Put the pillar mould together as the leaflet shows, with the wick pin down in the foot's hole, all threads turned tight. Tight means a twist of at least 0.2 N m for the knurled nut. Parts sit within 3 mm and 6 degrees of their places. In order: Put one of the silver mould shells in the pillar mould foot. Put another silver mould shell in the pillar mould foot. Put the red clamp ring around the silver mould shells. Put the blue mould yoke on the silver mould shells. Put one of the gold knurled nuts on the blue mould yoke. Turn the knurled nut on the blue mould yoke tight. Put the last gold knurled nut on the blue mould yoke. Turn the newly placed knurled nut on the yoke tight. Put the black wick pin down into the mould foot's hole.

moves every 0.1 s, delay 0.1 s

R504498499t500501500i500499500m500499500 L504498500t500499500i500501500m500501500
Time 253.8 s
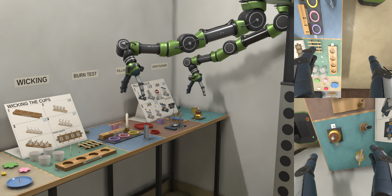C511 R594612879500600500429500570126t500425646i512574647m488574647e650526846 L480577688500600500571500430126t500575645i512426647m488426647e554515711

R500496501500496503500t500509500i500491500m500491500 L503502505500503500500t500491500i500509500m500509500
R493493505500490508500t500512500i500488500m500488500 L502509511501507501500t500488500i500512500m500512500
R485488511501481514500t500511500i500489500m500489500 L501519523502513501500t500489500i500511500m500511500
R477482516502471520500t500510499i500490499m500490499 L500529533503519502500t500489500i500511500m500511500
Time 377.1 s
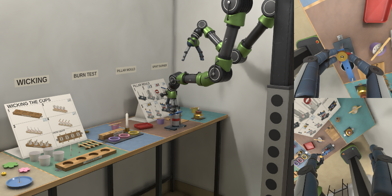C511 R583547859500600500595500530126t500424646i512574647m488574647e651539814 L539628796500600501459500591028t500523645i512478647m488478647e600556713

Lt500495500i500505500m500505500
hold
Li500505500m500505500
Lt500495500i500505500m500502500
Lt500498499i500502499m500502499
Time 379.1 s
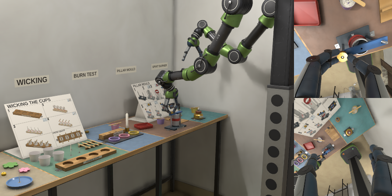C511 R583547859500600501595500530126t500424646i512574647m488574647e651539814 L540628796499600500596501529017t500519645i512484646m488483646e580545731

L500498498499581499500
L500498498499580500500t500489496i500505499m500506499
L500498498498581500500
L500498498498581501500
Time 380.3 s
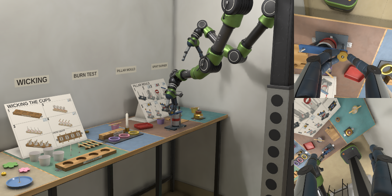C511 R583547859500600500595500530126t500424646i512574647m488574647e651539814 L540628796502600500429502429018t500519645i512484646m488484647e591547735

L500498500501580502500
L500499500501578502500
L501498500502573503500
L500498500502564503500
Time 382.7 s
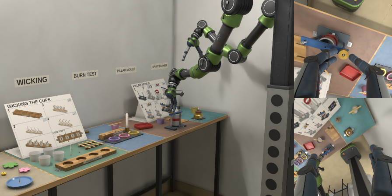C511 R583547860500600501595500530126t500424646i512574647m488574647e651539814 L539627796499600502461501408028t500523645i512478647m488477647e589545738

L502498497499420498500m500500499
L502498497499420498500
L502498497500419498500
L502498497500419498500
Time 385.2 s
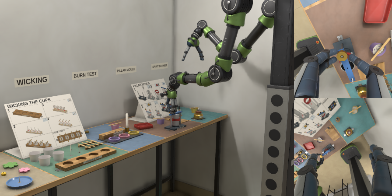C511 R583547859500600500595500530126t500424646i512574647m488574647e651539814 L539628796500600500459500591027t500523645i512479647m488478646e600556713

Lt500496500i500499500m500504500
Lt500498500i500499500m500504500
Lt500498499i500503499m500502499
Lt500494498i500508498m500504498
Lm500505498
L501499499500507500500t500494498
L501499499500524500500t500494498m500506499
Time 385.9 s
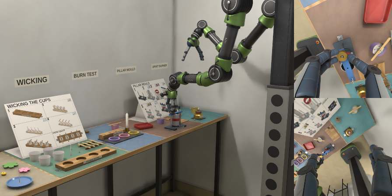C511 R583547859500600500595500530126t500424646i512574647m488574647e651539814 L540628796500600500459500591019t500518645i512482646m488481646e600556713

L501499498500543499500t500493498i500507498
L501499499500561499500
L501499499501572499500t500492497
L501499499501578499500t500490496i500507498m500505498
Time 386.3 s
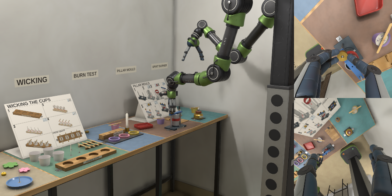C511 R583547860500600500595500530126t500424646i512574647m488574647e651539814 L540628796500600499495501600018t500519645i512484646m488483646e597555715

L501499499501580499500m500506498
L501499499501580499500
L501499499501580499500
L500499498500581498500
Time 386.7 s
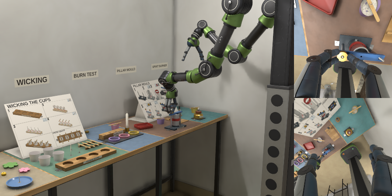C511 R583547859500600501595500530126t500424646i512574647m488574647e651539814 L540628796499600499573502569018t500518645i512484646m488483646e586550724

L500498498499581498500
L500498498499581499500
L500498498499580499500
L500498498499581499500
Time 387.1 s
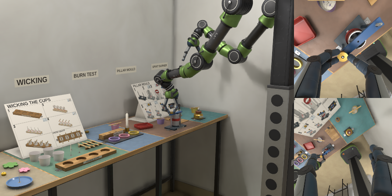C511 R583547859500600501595500530126t500424646i512574647m488574647e651539814 L540628796499600501599501487018t500519645i512485646m488484646e576540737

L500498498498581500500
L500498498498581500500
L500498498498581501500
L500498498499581501500
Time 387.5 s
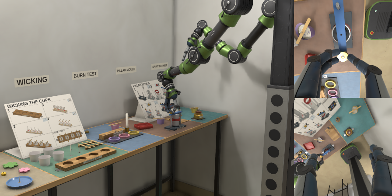C511 R583547859500600501595500530126t500424646i512574647m488574647e651539814 L540628796500600501553501415018t500519645i512485646m488484646e576534747

L499498499499581501500
L499498499499581502500
L499498499499581502500
L499498499500581502500
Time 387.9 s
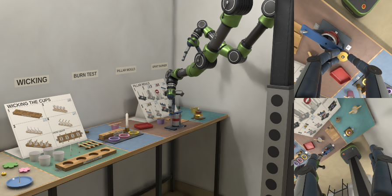C511 R583547859500600500595500530126t500424646i512574647m488574647e651539814 L540628796502600501468502405018t500519645i512485646m488484646e586542742

L499498500500581502500
L500498500501581502500
L500498500501580502500
L500498500501578502500
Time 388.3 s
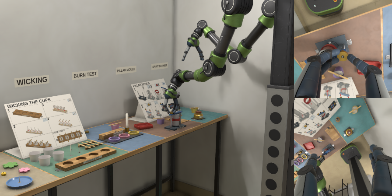C511 R583547859500600500595500530126t500424646i512574647m488574647e651539814 L540628796502600500406502465018t500519645i512484646m488484646e596551728

L500498500501573502500
L500498500502564502500
L500498500502551502500
L500498500502533502500
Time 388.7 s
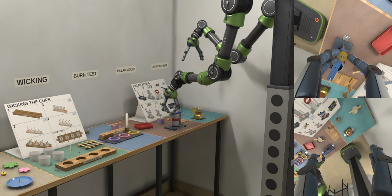C511 R583547859500600500595500530126t500424646i512574647m488574647e651539814 L540628796502600499411502545018t500519645i512484646m488484646e600555717

hold
L500498500501507501500
hold
hold
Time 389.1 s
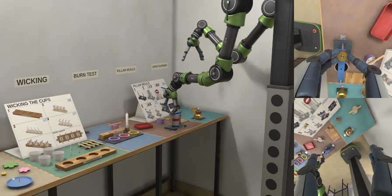C511 R583547859500600500595500530126t500424646i512574647m488574647e651539814 L539628796500600500427500568018t500518645i512484647m488483646e601556714

hold
Lt500491497i500508497
L501495499t500496499i500504499m500503499
L501493499500496500500t500501500i500499500m500499500
L501493499500481500500t500502500i500498500m500498500
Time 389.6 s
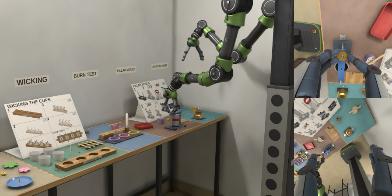C511 R583547859500600500595500530126t500424646i512574647m488574647e651539814 L539628796500600500427500569019t500518645i512483647m488482647e601556714

L501495499500463500500t500503500i500497500m500497500
L501498499500445500500
L500499499500433500500t500502500i500496500m500497500
L499499499500427501500t500502501
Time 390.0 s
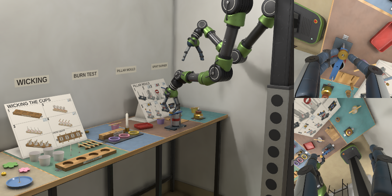C511 R583547859500600501595500530126t500424646i512574647m488574647e651539814 L540626796501600500406501535024t500521645i512480647m488479647e601555716

L499499499500424501500
L499498499499422501500
L500498499499422501500t500501500
L500498498498422500500
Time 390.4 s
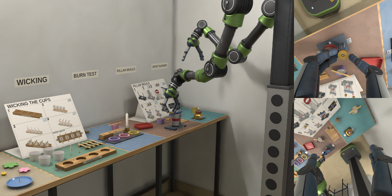C511 R583547860500600501595500530126t500424646i512574647m488574647e651539814 L539626796501600502411501454028t500523646i512478647m488478647e596551727

L501498497498422500500
L501498497498422499500
L502498497498423499500
L502498497499423499500
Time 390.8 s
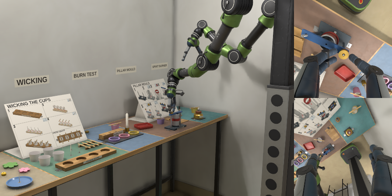C511 R583547860500600500595500530126t500424646i512574647m488574647e651539814 L539626796499600501477501403028t500523646i512478647m488478647e587543741

L502498497499423499500
L502498497500422498500
L502498497500422498500
L503498498500422498500
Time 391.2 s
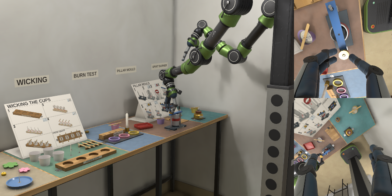C511 R583547860500600500595500530126t500424646i512574647m488574647e651539814 L539626796498600500558501418028t500523646i512478647m488478647e578535746

L503499498501422498500
L503500499501422498500
L503501499502424498500
L502502499502432498500
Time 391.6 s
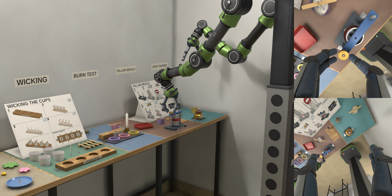C511 R583547859500600500595500530126t500424646i512574647m488574647e651539814 L540627796498600499599501490028t500523646i512478647m488478647e576540738

L502503499502445499500
L502502500502464499500
L502501500
hold
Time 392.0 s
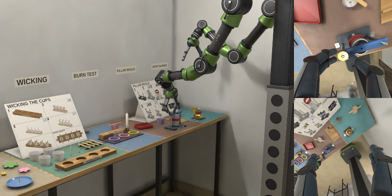C511 R583547859500600500595500530126t500424646i512574647m488574647e651539814 L540627796500600499589500545028t500523646i512478647m488478647e582547729

hold
L501499499500499500500
L501499499
hold
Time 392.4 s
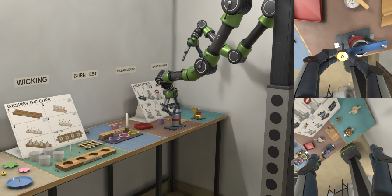C511 R583547860500600500595500530126t500424646i512574647m488574647e651539814 L540628796501600500587500549028t500523646i512478647m488478647e582547728

hold
Lt500495500i500506500m500505500
hold
Lt500495500i500506500m500505500
Lt500499500i500506500m500505500
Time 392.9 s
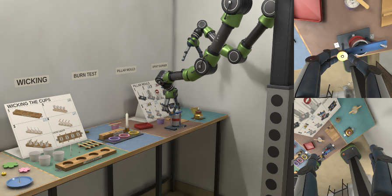C511 R583547859500600500595500530126t500424646i512574647m488574647e651539814 L540628796500600500587500549021t500520646i512481647m488481647e582547728

Li500502500m500501500
Lt500490496i500508497m500507498
Lt500480491i500515493m500513494
Lt500474487i500520491m500519492
L500499499500506500500
L500499499500518500500t500477489
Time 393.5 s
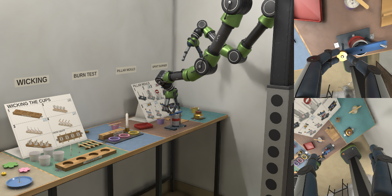C511 R583547860500600500595500530126t500424646i512574647m488574647e651539814 L540628796501600500587500549016t500517644i512484646m488484646e582547728

L500499498500533500500m500518492
L500499498500548500500
L500499498500559500500
L500499498500564500500
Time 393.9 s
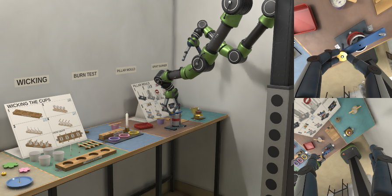C511 R583547859500600501595500530126t500424646i512574647m488574647e651539814 L540628796500600500599500514016t500517644i512484646m488484646e579544732

L500499498500567500500
L500499498500567500500
L499498498499568500500
L499498498499567500500
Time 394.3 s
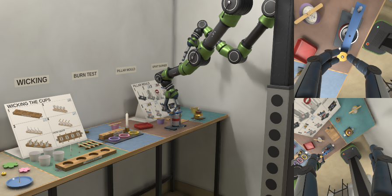C511 R583547859500600501595500530126t500424646i512574647m488574647e651539814 L540628796500600501584501445016t500517644i512485646m488484646e575536742

L499498499499568500500
L499499499499567500500
L499499499500567501500
L499499499500566501500
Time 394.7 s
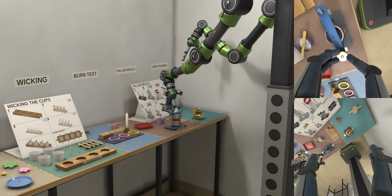C511 R583547859500600500595500530126t500424646i512574647m488574647e651539814 L540628796501600500525500403016t500517644i512485646m488484646e578535747

L499498499500563501500
L499498500499559501500
L500499500499553501500
L501501498499547501500
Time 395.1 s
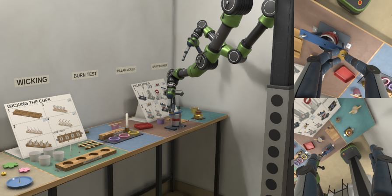C511 R583547859500600500595500530126t500424646i512574647m488574647e651539814 L539627796500600500459500409009t500512642i512484646m488488644e586542742

L502502498500541501500
L501502498500537500500
L501502497500535500500
L501502497500533500500
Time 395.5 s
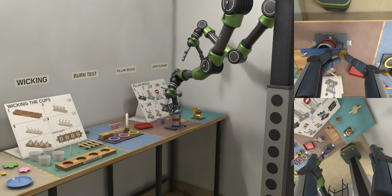C511 R583547860500600500595500530126t500424646i512574647m488574647e651539814 L539627796500600500424500435008t500512642i512484646m488488644e592547735

L501502497500530500500
L501502497500528500500
L501502497500524500500
L501502497500519500500
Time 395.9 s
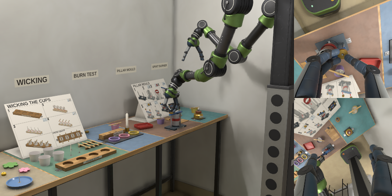C511 R583547860500600500595500530126t500424646i512574647m488574647e651539814 L539627796500600500407500463009t500512642i512483646m488488645e595551729

L501502497500514500500
L501502496500511500500
L501502496500509500500
L501502496500509499500
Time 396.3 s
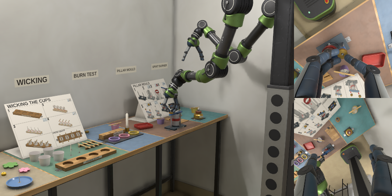C511 R583547860500600500595500530126t500424646i512574647m488574647e651539814 L539627797499600500403499476009t500512642i512483647m488489645e597552726

L501502496500508499500
L501502496500508499500
L501502496500508500500
L501503495500508500500
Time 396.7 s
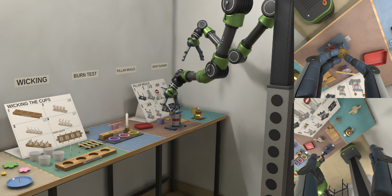C511 R583547860500600500595500530126t500424646i512574647m488574647e651539814 L539627797499600501401500484008t500511642i512482647m488489645e598552725

L501503495500507500500
L501503495499507499500
L501503495499509499500i500522491m500512494
L501503495499512499500
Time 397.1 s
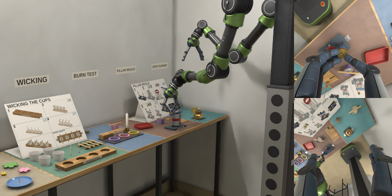C511 R583547860500600500595500530126t500424646i512574647m488574647e651539814 L539627797499600501400500491008t500511641i512482647m488490645e598553724

L501503495500512500500
L501503495500509500500t500487495i500518494m500507497
Lt500491498i500514496m500504498
Lt500495499i500511497m500501499
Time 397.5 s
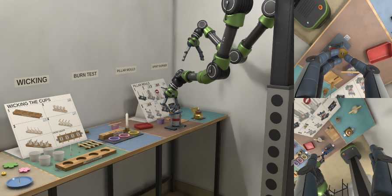C511 R583547860500600500595500530126t500424646i512574647m488574647e651539814 L539627797500600501400500502007t500511642i512482646m488491645e599554722

Lt500499501i500508498m500497500
Lt500502502i500506499m500495501
L500499499500500500500
Lm500496501
L500500499i500507498
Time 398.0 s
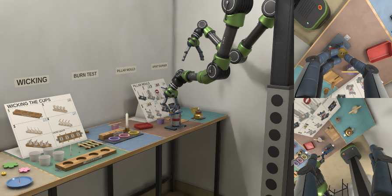C511 R583547860500600500595500530126t500424646i512574647m488574647e651539814 L539626797500600501400500502009t500511643i512482647m488489645e599554722

Lt500500501i500508498m500501500
L500500499t500499500
Lt500498499i500508498m500503499
L500500499t500497499i500509498
Lt500496498m500503499
Lt500495498i500510497m500503499
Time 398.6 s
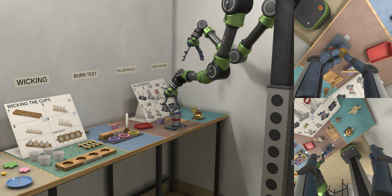C511 R583547859500600500595500530126t500424646i512574647m488574647e651539814 L539626797500600501400500502007t500511644i512484647m488490644e599554722

Lt500497499i500508498m500501500
Lt500504500i500502499m500494501
Lt500511502i500495500m500489502
Lt500513502i500493500m500487502
Li500492500
Li500493500
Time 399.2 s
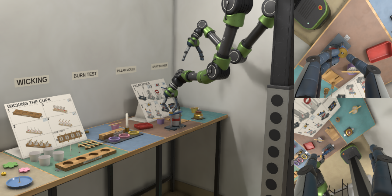C511 R583547859500600500595500530126t500424646i512574647m488574647e651539814 L539626797500600501400500502020t500519645i512482646m488482646e599554722

Li500497500
Li500500501
L501501498500492500500i500501500
L501504495500479500500
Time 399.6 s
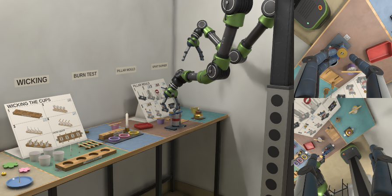C511 R583547860500600500595500530126t500424646i512574647m488574647e651539814 L539626797500600501400500502030t500524646i512476647m488477646e599554722

L501505495500468500500
L501503496499463500500
L501501497499470500500
L500499498499481500500
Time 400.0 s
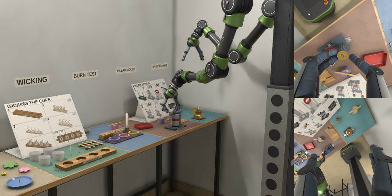C511 R583547859500600500595500530126t500424646i512574647m488574647e651539814 L539628796500600501403500475030t500524646i512477646m488477646e597552726

hold
hold
hold
hold
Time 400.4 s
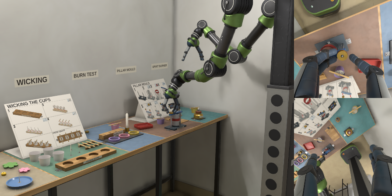C511 R583547860500600500595500530126t500424646i512574647m488574647e651539814 L539628796500600500409500459030t500524646i512477646m488477646e596551729

Lt500494500i500505500m500505500
hold
Lm500505500
Lt500494500i500505500m500505500
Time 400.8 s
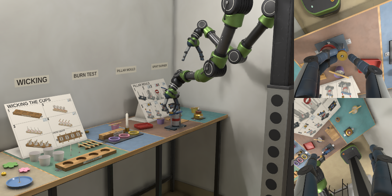C511 R583547859500600500595500530126t500424646i512574647m488574647e651539814 L539628796500600500409500459023t500520646i512480646m488480647e596551729

Lt500499500i500501500m500505500
Lt500494498i500504499m500504499
Lt500485493i500511496m500511496
Lt500476488i500518492m500517492
L501499500500501500500t500475487i500519492m500519491
L501499500500504500500i500520492m500519492
L501499500501507500500t500477489
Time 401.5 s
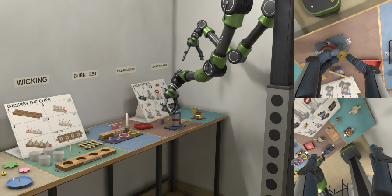C511 R583547859500600500595500530126t500424646i512574647m488574647e651539814 L539628796500600500408500460016t500516644i512482646m488483646e596551729

L501499500501509500500
L501499500500510500500m500519492
L501499500500511500500
L502500500500511500500
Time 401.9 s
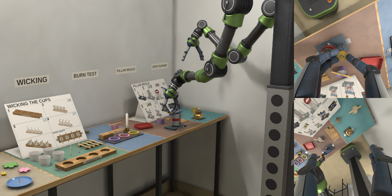C511 R583547859500600500595500530126t500424646i512574647m488574647e651539814 L539628796500600500405500468016t500516644i512482646m488484646e596551727

L502500499500511500500
L502502499500511500500t500481491i500519492m500516493
L501503498500509500500t500482492m500515494
L501503498500507499500t500482491i500518492
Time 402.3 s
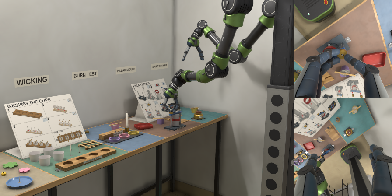C511 R583547859500600500595500530126t500424646i512574647m488574647e651539814 L539627796499600500402499479009t500511643i512484646m488487645e597552726

L500500499500499500500
Lm500515493
hold
hold
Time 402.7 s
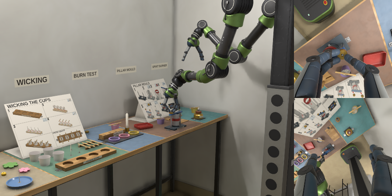C511 R583547860500600500595500530126t500424646i512574647m488574647e651539814 L539627796499600500402499480008t500511643i512485645m488487645e597552725

hold
L500500499500504500500
L500500499500508500500
L500500499500511500500
L500500499500512500500
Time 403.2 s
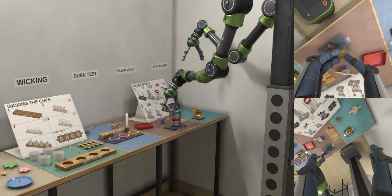C511 R583547859500600500595500530126t500424646i512574647m488574647e651539814 L539627796499600500402499482008t500511643i512484645m488487646e598552725

L500500499500513500500
L500500499500512500500
L500500499500509500500
hold
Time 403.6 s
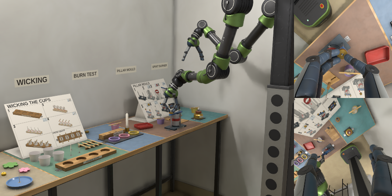C511 R583547860500600500595500530126t500424646i512574647m488574647e651539814 L539627797499600500400499495008t500511643i512484645m488487645e598553723

L500501498501503500500
hold
hold
L501501498500501500500
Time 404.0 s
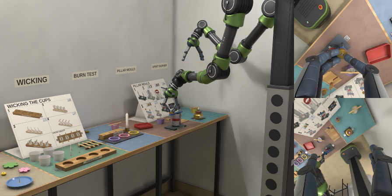C511 R583547860500600500595500530126t500424646i512574647m488574647e651539814 L539627797499600500400499499008t500511642i512483646m488488645e599554722

L501501498500503500500
L501501498500506500500
L500501498500509500500
L500501498500511500500
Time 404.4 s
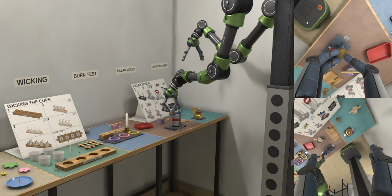C511 R583547860500600500595500530126t500424646i512574647m488574647e651539814 L539627797499600500400499502008t500511642i512483646m488488645e599554722

L500501498500510500500
hold
hold
hold
